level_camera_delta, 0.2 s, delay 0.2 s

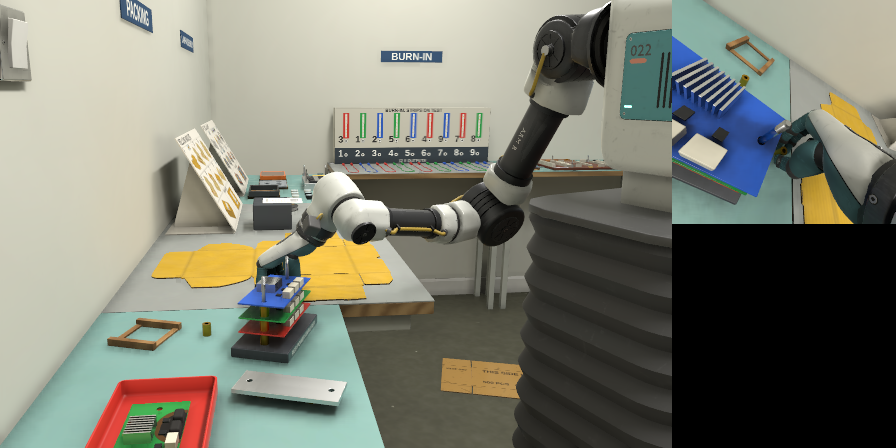R -100 374 985, 0 100 0, -97 0 23, 5, tips 15 37 124, 24 56 126, 6 57 125, -10 40 64, -22 39 57. Base. Camera 1190, 0 22 97, 100 0 0

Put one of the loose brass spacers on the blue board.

R500464500500500500495t501508498i499496498m500497499r500500496l501501498 B500500500
